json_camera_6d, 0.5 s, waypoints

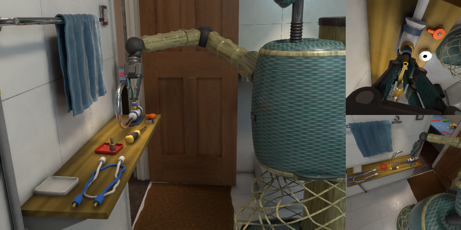R -181 -89 1551, -1 99 -10, 99 0 -11, 11. Base. Camera 457, -4 -96 -27
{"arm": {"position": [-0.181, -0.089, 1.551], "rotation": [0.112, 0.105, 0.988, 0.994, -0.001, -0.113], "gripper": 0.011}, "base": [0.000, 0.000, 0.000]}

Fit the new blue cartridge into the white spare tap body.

{"arm": {"position": [-0.179, -0.073, 1.555], "rotation": [0.113, 0.104, 0.988, 0.994, -0.001, -0.113], "gripper": 0.000}, "base": [0.000, 0.000, 0.001]}
